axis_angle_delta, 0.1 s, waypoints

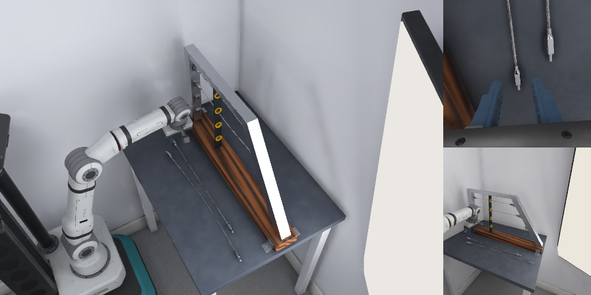R 547 137 63, -1 26 -96, -100 -1 1, 33. Base. Camera 194 -910 1322, 30 56 -77, 88 -48 -1

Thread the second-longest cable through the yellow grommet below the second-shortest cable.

position: 0.4 -1.2 -1.9; rotation: -1.00 -0.01 0.07 6.8; gripper: 1.4
base: 0.0 0.0 0.0
